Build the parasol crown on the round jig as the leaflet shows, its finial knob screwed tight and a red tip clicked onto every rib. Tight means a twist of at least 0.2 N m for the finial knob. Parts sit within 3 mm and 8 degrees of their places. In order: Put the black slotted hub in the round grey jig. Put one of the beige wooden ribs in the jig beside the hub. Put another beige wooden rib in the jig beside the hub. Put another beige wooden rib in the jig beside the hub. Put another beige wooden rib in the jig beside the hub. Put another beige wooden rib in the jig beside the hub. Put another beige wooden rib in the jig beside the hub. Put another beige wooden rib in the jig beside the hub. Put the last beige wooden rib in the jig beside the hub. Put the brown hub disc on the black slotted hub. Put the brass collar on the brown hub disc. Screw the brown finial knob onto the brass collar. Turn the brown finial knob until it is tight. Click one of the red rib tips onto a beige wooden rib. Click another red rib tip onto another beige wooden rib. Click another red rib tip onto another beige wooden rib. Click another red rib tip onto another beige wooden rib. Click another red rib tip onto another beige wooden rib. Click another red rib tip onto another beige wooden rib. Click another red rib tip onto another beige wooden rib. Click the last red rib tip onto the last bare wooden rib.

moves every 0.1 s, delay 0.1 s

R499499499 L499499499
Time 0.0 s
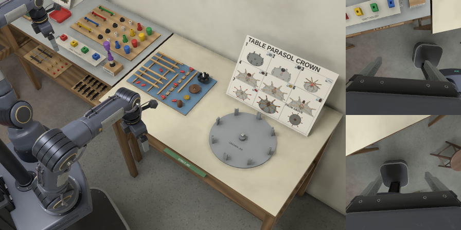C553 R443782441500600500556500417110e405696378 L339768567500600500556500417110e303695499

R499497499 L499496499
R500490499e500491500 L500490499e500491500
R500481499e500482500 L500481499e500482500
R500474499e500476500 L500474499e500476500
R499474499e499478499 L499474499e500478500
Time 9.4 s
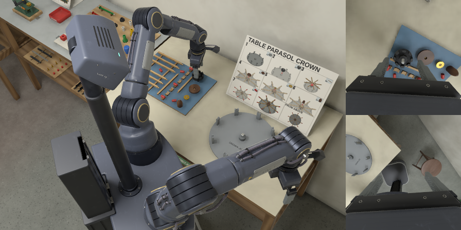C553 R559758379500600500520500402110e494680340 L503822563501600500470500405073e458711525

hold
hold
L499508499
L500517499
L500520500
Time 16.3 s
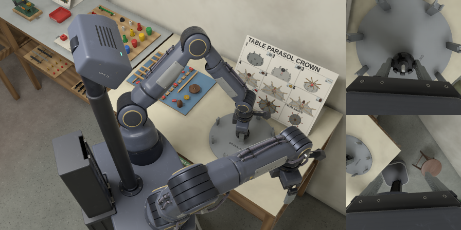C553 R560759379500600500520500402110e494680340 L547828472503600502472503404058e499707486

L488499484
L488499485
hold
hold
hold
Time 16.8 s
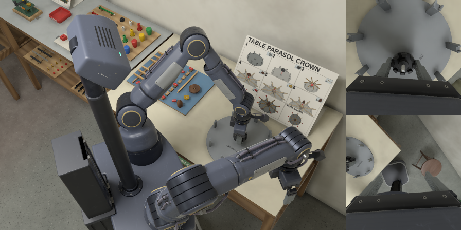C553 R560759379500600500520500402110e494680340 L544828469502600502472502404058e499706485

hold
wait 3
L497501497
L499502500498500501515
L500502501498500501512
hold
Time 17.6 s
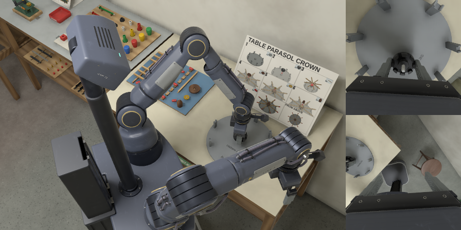C553 R559759378500600500520500402110e494680340 L544828469501600500472501404058e499707486

hold
L499500500
hold
L499497500
L498486501
L493476505
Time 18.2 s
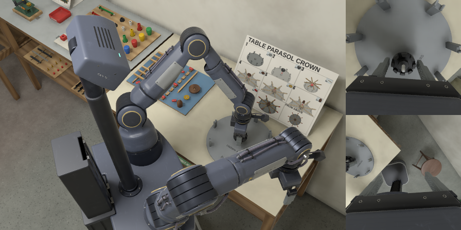C553 R560759379500600500520500402110e494680340 L545827469500600500472500404070e498706487

L479474518500501500500
L464480532500502500460
L454488541500503500460
L451494543500504500460
L449497545500505500500
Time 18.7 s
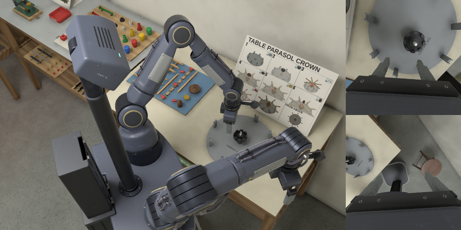C553 R559759379500600500520500402110e494680340 L530818483500600500469500405065e481696496

L450499545501505500460
L449500545501505501473
L449500545500505501500
L449499545500506500500
L450499544500506500500
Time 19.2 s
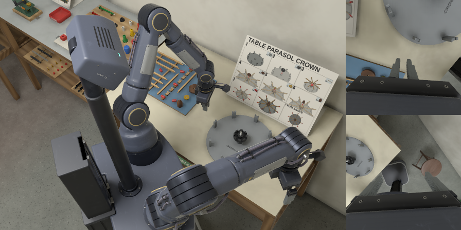C553 R559759379500600500520500402110e494680340 L505818507500600500460500408016e460693506

L449500545500506500500
L450500545500506500500
L450499545501507500500
L450499544501507501500
L450499544501506501500
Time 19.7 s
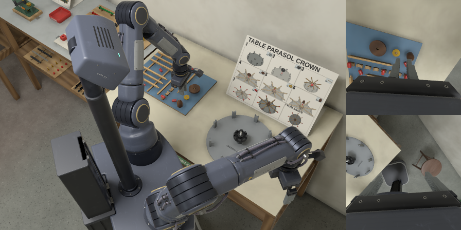C553 R559758379500600500520500402110e494680340 L480817532501600500450500413016e443693510

L450499544500506500500
L449499545500506500500
L450500544500506500500
L449502545501505500500
L450504544501504500500
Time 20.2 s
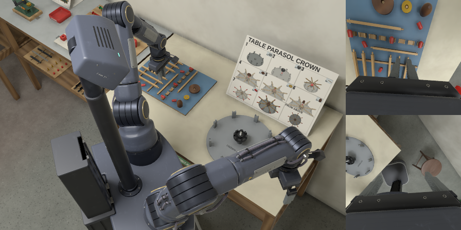C553 R559758379500600500520500402110e494680340 L455818556500600499441500419016e432697515

L454508540501504500500
L460513534
L474518522500502500500
L485519512
L495513504
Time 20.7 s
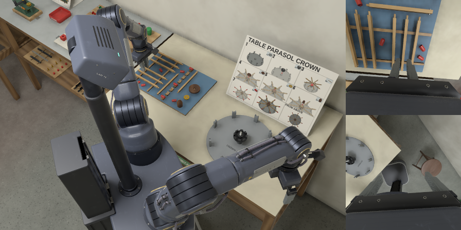C553 R559758379500600500520500402110e494680340 L437824574501600499437500422016e425708524

hold
hold
hold
L499499499
hold
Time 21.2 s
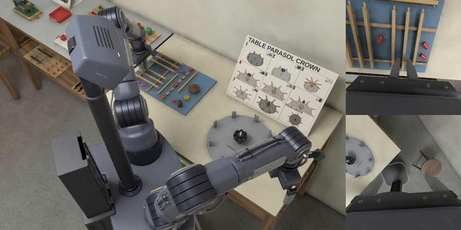C553 R559758379500600500520500402110e494680340 L436827574501600500437500422016e425709524

hold
L500499498
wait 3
L500508499
L500516498
L500518498
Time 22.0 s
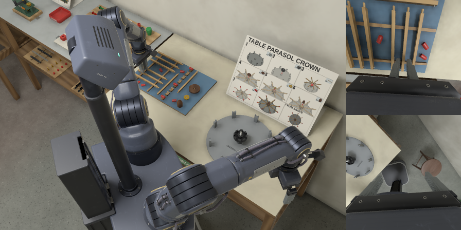C553 R559758379500600500520500402110e494680340 L436829574501600500437500422016e425711526

L499513499
L499506499
hold
L500499499
L500499499500500501484
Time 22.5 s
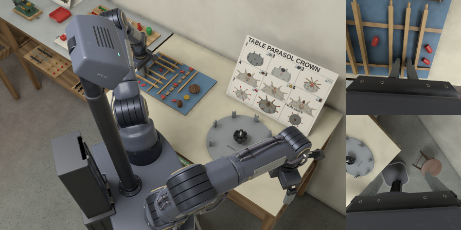C553 R559758379500600500520500402110e494680340 L436834574501600500437500422016e425713527

hold
hold
hold
hold
L499499499
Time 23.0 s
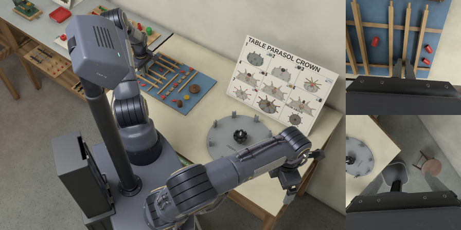C553 R559758379500600500520500402110e494680340 L436834574500600500437499422007e426713528

hold
hold
L500486498
L502473496
L510461488501503499500
L520459476500508499500
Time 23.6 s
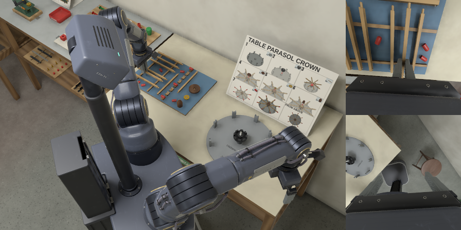C553 R559758379500600500520500402110e494680340 L438825572500600500436500423007e426706523

L531465465500512500500
L538477457500515500500
L542489453500517500500
L542495452499518500500
L543498451499519500500
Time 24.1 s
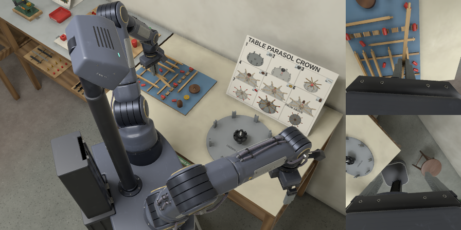C553 R559759379500600500520500402110e494680340 L456814550500600500418500443007e431693510

L542499452500520500500e509493492
L542499451500522500500
L543499451500523499500
L543499452499523499500
L542500452499523500500
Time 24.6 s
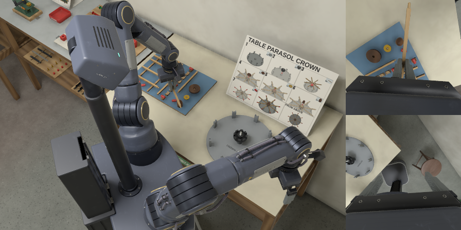C553 R559759379500600500520500402110e494680340 L478814525500600500402500478007e438690507

L542500452500523500500
L542500452500523500500
L541499453499522500500
L542499452499522500500
L542499452500521499500
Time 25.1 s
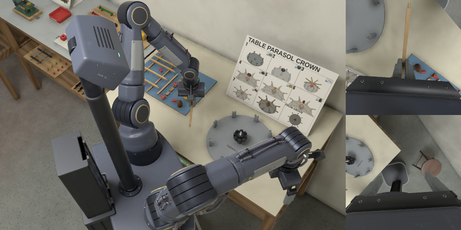C553 R559759379500600500520500402110e494680340 L499814500499600500402499519007e453693509

L542500452500521499500
L543500451500520499500
L543500452500519500500
L542500453499517500500
L541502453499515500500
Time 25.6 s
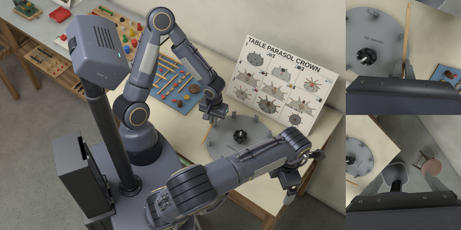C553 R560759379500600500520500402110e494680340 L521814474500600500414499552007e476700507

L538506456500512499500e545522487
L532511463500509499500
L522515474
L512517486
L505511495
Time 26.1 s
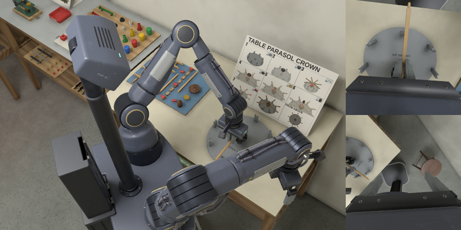C553 R560759379500600500520500402110e494680340 L535821457500600500422500563007e494710500

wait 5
L499500501
hold
hold
hold
L498500500
L498502500
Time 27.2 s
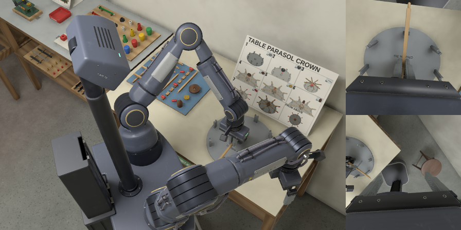C553 R560759379500600500520500402110e494680340 L535822457500600500422500563007e495711500

L498503500
L499504499
L499505499
L499505500
L499505500
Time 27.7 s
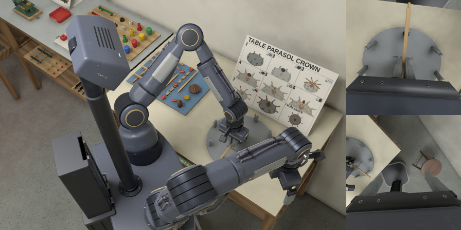C553 R560759379500600500520500402110e494680340 L535824457500600500422500563007e496712499

L499504500
L499503500
hold
hold
hold
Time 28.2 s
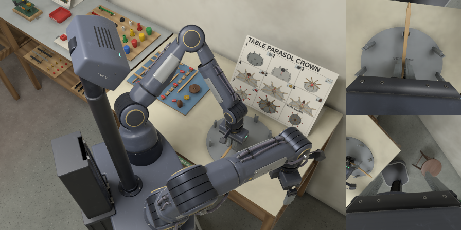C553 R560759379500600500520500402110e494680340 L535826457500600500422500563007e497713499

L499500500500501500514
L499500500500501500510
hold
hold
hold
hold
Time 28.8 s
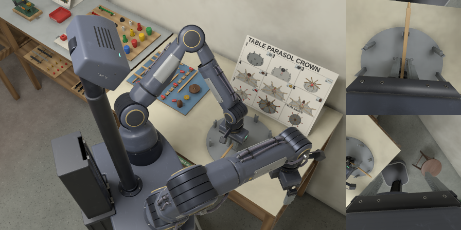C553 R560759379500600500520500402110e494680340 L535826457500600500423500563017e497713499

L498492501
L496481504
L486476514500497500500
L470481528500494500500
L457488541500489500500
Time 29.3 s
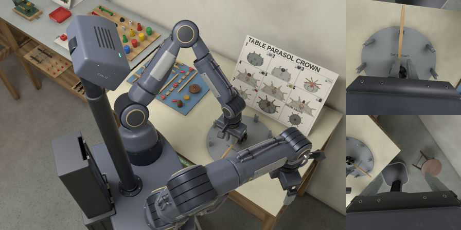C553 R560759379500600500520500402110e494680340 L529818463500600500420500560017e487706503

L452494546500486500500
L452498547500483500500
L451499548500481500500
L451500548500479501500
L451499547500478501500
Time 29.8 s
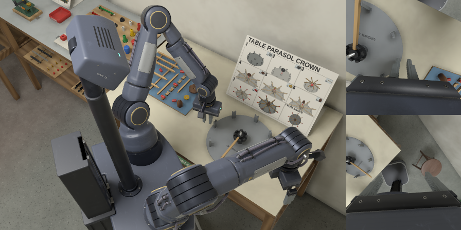C553 R559759379500600500520500402110e494680340 L505817489500600500405500532017e462696510

L452499546500477500500
L451499547501476500500
L451500548501475501500
L453500546500475501500
L452499548500474500500
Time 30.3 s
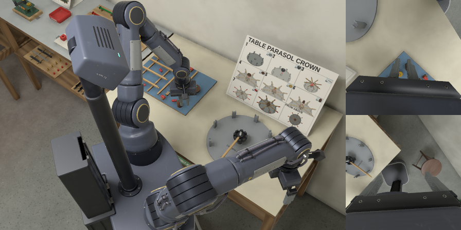C553 R559759379500600500520500402110e494680340 L482817514500600500401500490017e442691508

L451499548500474500500
L450499547501475500500
L452499546501477500500
L451499547500477500500
L452500546500479501500
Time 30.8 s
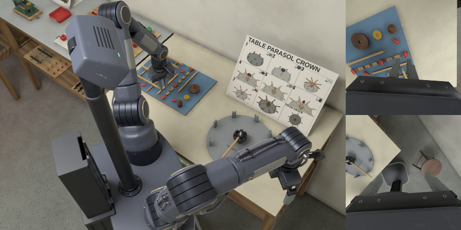C553 R559759379500600500520500402110e494680340 L458817539501600500415500448017e431691508

L451501547500480501500
L451502547500481500500e482515514
L455506544501484500500e482519517
L457511541501487500500
L468517530501492500500
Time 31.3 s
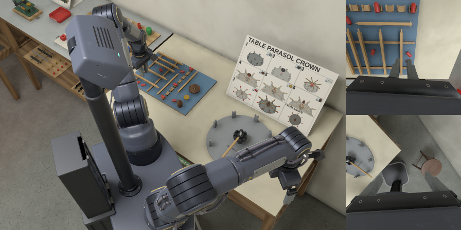C553 R559758379500600500520500402110e494680340 L435820564500600500435500424017e423700516

L480521518500496500500
L492517507
L498508502501500501500
hold
hold
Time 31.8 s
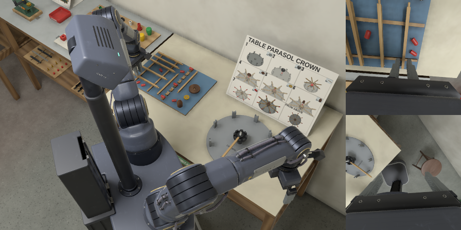C553 R559758379500600500520500402110e494680340 L429826569500600500438500422017e421706521

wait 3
L500499498
hold
L500499498
hold
hold
